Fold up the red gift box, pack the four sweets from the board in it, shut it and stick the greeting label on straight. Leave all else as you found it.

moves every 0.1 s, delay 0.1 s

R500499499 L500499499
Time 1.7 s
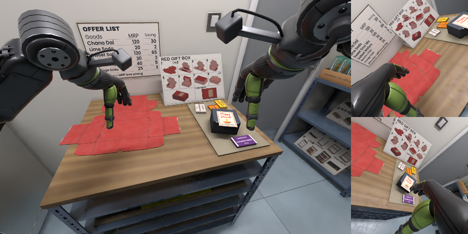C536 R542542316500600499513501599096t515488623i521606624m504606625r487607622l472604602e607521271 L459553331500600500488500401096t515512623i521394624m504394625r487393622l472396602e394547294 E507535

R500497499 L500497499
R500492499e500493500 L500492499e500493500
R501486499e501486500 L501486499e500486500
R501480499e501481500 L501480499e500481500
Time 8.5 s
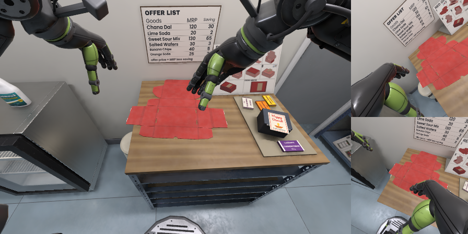C548 R512550310450579463490537592096t515488623i521606624m504606625r487607622l472604602e607528284 L452548330500600500494500400096t515512623i521394624m504394625r487393622l472396602e390542289 E503547

R472497481474505529500e507525500
R474492484471507530500e506528500
R478485489468509531500e507529498
R482478496466511531500e505529498
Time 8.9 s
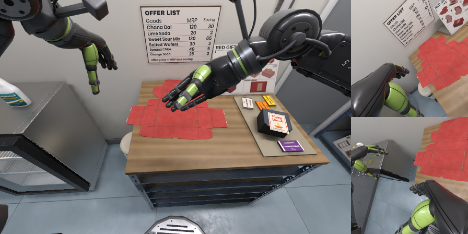C548 R498546303421530446475564573096t515488623i521606624m504606625r487607622l472604602e610539284 L452548330500600500494500400096t515512623i521394624m504394625r487393622l472396602e390542289 E503547

R487470506465513532500e505528497
R492463515463514533500e502525498
R497458525461515533500e499522500
R504455535461515533500e495520503
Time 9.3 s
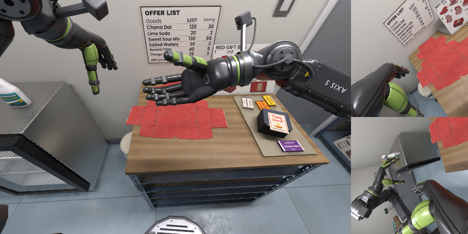C548 R492530308414462466450577540096t515488623i521606624m504606625r487607622l472604602e612550283 L452548330500600500494500400096t515512623i521394624m504394625r487393622l472396602e390542289 E503547

R511456542460514534500e494516504
R519462547459513534500e494516504
R527471552458513534500
R533483555457513535500
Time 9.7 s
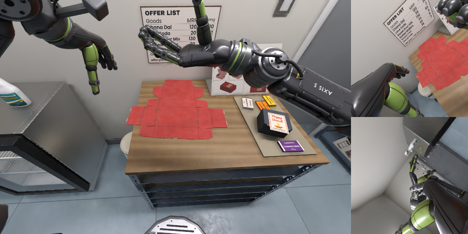C548 R500510330444420522420559510096t515488623i521606624m504606625r487607622l472604602e610557284 L452548330500600500494500400096t515512623i521394624m504394625r487393622l472396602e390542289 E503547

R537497555457512535500
R539511552458511535500e491518503
R539523548458512534500e492514503
R539534543459512534500e492516502
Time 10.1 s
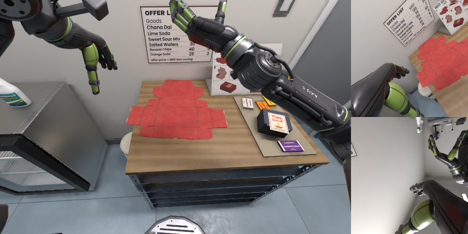C548 R518512356494437577401513503096t515488623i521606624m504606625r487607622l472604602e607565286 L452548330500600500494500400096t515512623i521394624m504394625r487393622l472396602e390542289 E503547

R537544536460512533500e490518502
R536550528461513532500e491517501
R535555521462515532500e491516501
R535556514463516532500e492515500
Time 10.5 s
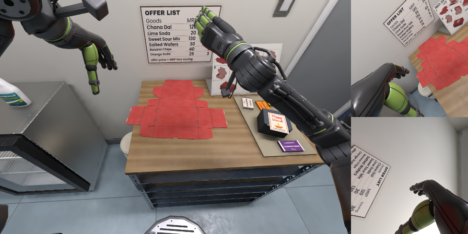C548 R536536373529499596408472528096t515488623i521606624m504606625r487607622l472604602e603572286 L452548330500600500494500400096t515512623i521394624m504394625r487393622l472396602e390542289 E503547

R532556507465517531500e492514500
R529555501467518530500
R526552495468518528500
R522548490470518526500
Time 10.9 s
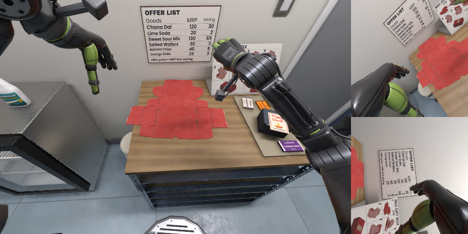C548 R550563374536562570438460568096t515488623i521606624m504606625r487607622l472604602e600579285 L452548330500600500494500400096t515512623i521394624m504394625r487393622l472396602e390542289 E503547

R517543485472517524500
R513539482474516521500
R509533481477515518500
R507527481480513515500
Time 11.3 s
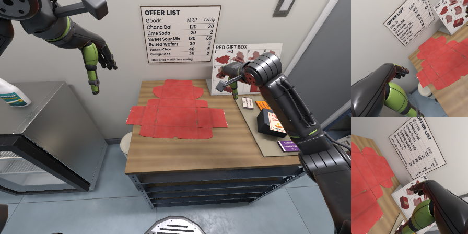C548 R556584366521594529471478593096t515488623i521606624m504606625r487607622l472604602e598584284 L452548330500600500494500400096t515512623i521394624m504394625r487393622l472396602e390542289 E503547

R505522482482511512500
R504517483484509510500
R502512486487507508500
R502509489491506505500
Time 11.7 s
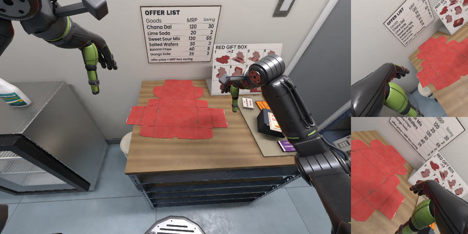C548 R557594358505600501489500599096t515488623i521606624m504606625r487607622l472604602e596587283 L452548330500600500494500400096t515512623i521394624m504394625r487393622l472396602e390542289 E503547

R501506492494504503500
R501503495496502502500
hold
hold
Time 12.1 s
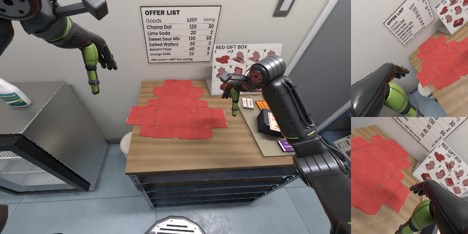C548 R557596355500600492494508599096t515488623i521606624m504606625r487607622l472604602e596588283 L452548330500600500494500400096t515512623i521394624m504394625r487393622l472396602e390542289 E503547

R500498499
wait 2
R500498498
hold
R500498498
hold
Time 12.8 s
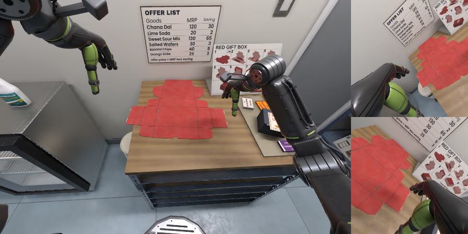C548 R557596355501600492494508599096t515488623i521606624m504606625r487607622l472604602e596588283 L452548330500600500494500400096t515512623i521394624m504394625r487393622l472396602e390542289 E503547

hold
R501506507 L498517513e494503494
R501512514 L497536528499501500500e493512494
R500515517 L496543534499502500500e497518498
R500515518 L495543535499502500500
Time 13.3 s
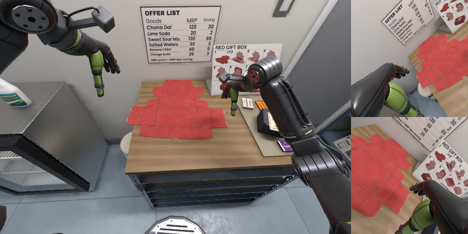C548 R557599358501600492494508599096t515488623i521606624m504606625r487607622l472604602e594588284 L452555336500600499494499400096t515512623i521394624m504394625r487393622l472396602e388544287 E503547

R501514518 L495542534
R502514517 L497542533500501500500
R501514516 L497541532500502501500
R501514516 L496542533499502501500
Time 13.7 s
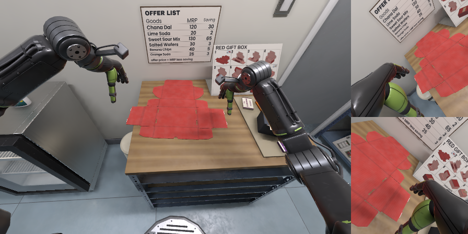C548 R558606366501600491494509599096t515488623i521606624m504606625r487607622l472604602e591589285 L450575352500600497492497400096t515512623i521394624m504394625r487393622l472396602e389553288 E503547

R501514517 L496542533
R501514517 L496542533500501500500
R501514516 L497542533500502500500
R501514516 L497541533500502500500
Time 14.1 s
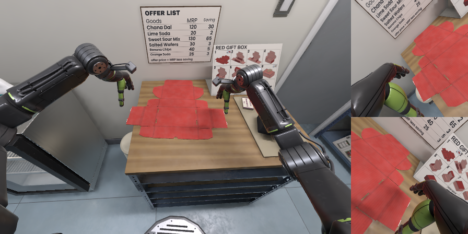C548 R558613374501600492494508599096t515488623i521606624m504606625r487607622l472604602e587588288 L448594367499600494489494401096t515512623i521394624m504394625r487393622l472396602e393560291 E503547

R501514516 L496542533500501501500
R501514517 L496542533500501501500
R502514517 L497541533500502500500
R501513515 L497538531500501500500
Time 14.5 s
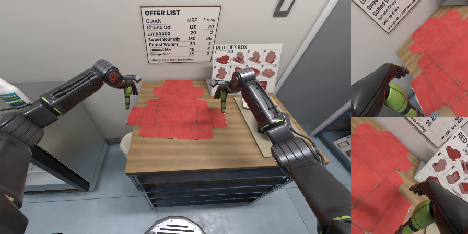C548 R558620382500600491494509599096t515488623i521606624m504606625r487607622l472604602e582587291 L446612382499600492487492401096t515512623i521394624m504394625r487393622l472396602e402568296 E503547

R500507508 L498523518
R501501501 L500507505
hold
hold
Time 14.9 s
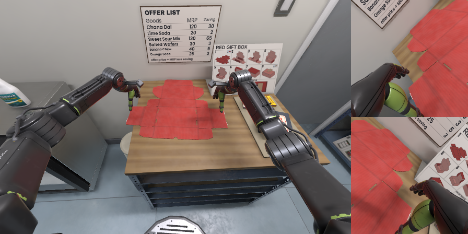C548 R559624386501600492494508599096t515488623i521606624m504606625r487607622l472604602e579585293 L445623390499600492486492401096t515512623i521394624m504394625r487393622l472396602e411571300 E503547

hold
hold
R500500500 L501498500
R500500500
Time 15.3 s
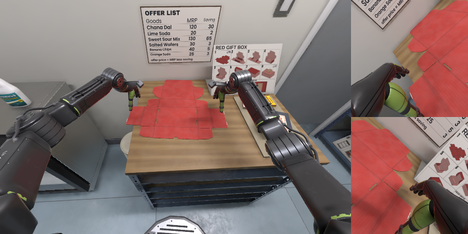C548 R559624386501600492494508600096t515488623i521606624m504606625r487607622l472604602e579585293 L445623391499600492486492401096t515512623i521394624m504394625r487393622l472396602e411571300 E503547

hold
L501498498500501500500
hold
hold
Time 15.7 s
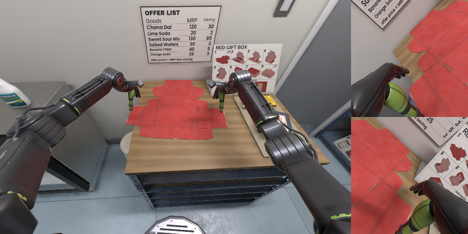C548 R559624387501600492494508600096t515488623i521606624m504606625r487607622l472604602e579585293 L445623391499600492485492401096t515512623i521394624m504394625r487393622l472396602e411571300 E503547

hold
Le507510501
Le510518499
Le512519499
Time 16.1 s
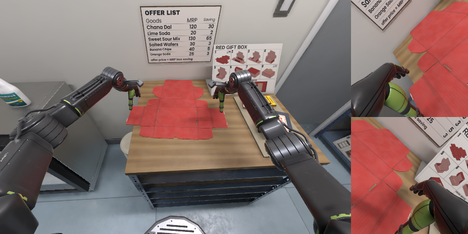C548 R559624387501600492494508600096t515488623i521606624m504606625r487607622l472604602e579585293 L445623391499600492485492401096t515512623i521394624m504394625r487393622l472396602e411572300 E503547

L501499498e513517499
Le515516500
Le516515500
Le517514500
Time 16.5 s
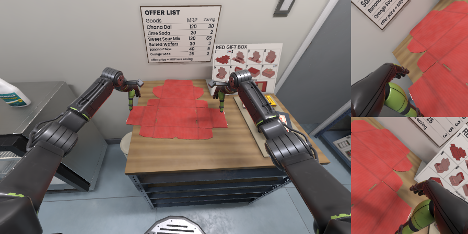C548 R559624387501600492494508600096t515488623i521606624m504606625r487607622l472604602e579585293 L445623391499600492485492401096t515512623i521394624m504394625r487393622l472396602e416581299 E503547

Le518514500
Le519512501
Le520511501
L501498499e520509501
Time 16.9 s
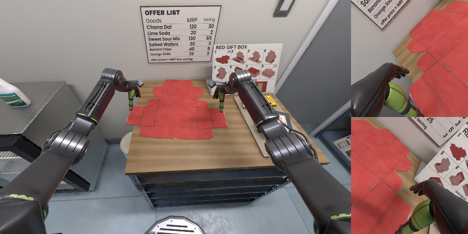C548 R559624387501600492494508600096t515488623i521606624m504606625r487607622l472604602e579585293 L445623391499600492485492401096t515512623i521394624m504394625r487393622l472396602e422587298 E503547

L501499498e513505502
hold
hold
L500498499
hold
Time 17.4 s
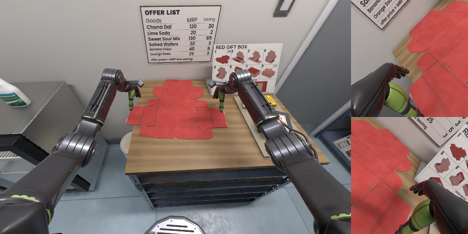C548 R559624387501600492494508600096t515488623i521606624m504606625r487607622l472604602e579585293 L445623391499600492485492401096t515512623i521394624m504394625r487393622l472396602e427590298 E503547

R501501499 L500501499
R502517501 L502517502
R502533503 L504533504
R501534502 L504533502
R501525499 L502524500
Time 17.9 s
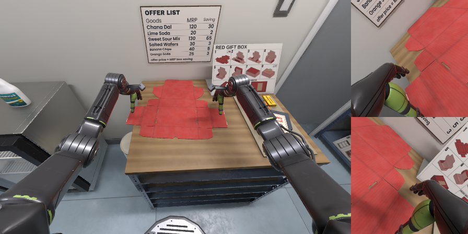C548 R559631388500600492494508599096t515488623i521606624m504606625r487607622l472604602e577586293 L446630392499600492485492401096t515512623i521394624m504394625r487393622l472396602e429591298 E503547

R500516495 L501515496
R500508490 L500508490
R501502483 L500502481
R502501475 L500501472500499500500
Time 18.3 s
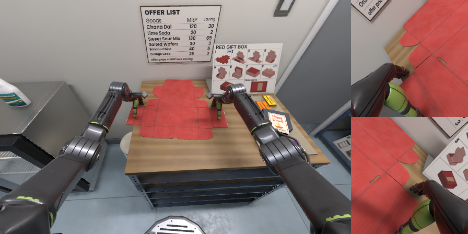C548 R559639387500600492494508600096t515488623i521606624m504607625r487607622l472604602e576589291 L447638391499600493485493401096t515512623i521394624m504393625r487393622l472396602e430594296 E503547

R502501469500499500500 L501500465
R502500467499498500500 L502500462499499500500
R502500466m500498500 L502500462499498500500m500502500
R502500466m500498501e520510478 L502500462
